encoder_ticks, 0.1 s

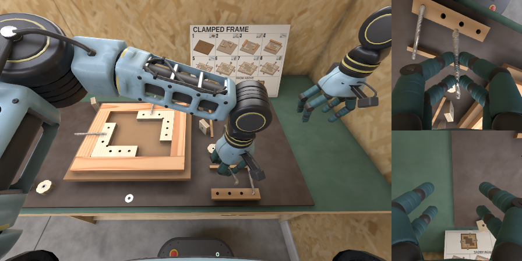R joints 119 70 -107 104 102 -97 -57, 447 -343 196, 0 1 -100, 0 100 1, 57, tips 19 -36 131, 19 36 131, -19 36 131, -19 -36 131. L joints 110 0 -102 101 107 -75 28, 326 -92 117, 0 0 -100, -37 93 0, 2, tips 19 9 131, 19 -10 131, -19 -8 131, -19 11 130. Torso joints 685. Base. Head 0 52. Camera 129 -3 528, 61 0 -79, 0 -100 0
3401,2846,828,3234,3207,942,1404,57,19,-36,131,19,36,131,-19,36,131,-19,-36,131,3294,2046,884,3196,3268,1200,2370,2,19,9,131,19,-10,131,-19,-8,131,-19,11,130,685,0,0,2048,2048,2639

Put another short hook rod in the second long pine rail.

3401,2846,828,3234,3206,942,1404,57,19,-37,131,19,37,131,-19,36,131,-19,-36,131,3333,2160,869,3299,3287,1209,2610,0,19,-1,126,19,6,123,-19,7,123,-19,-4,124,685,0,0,2048,2049,2640
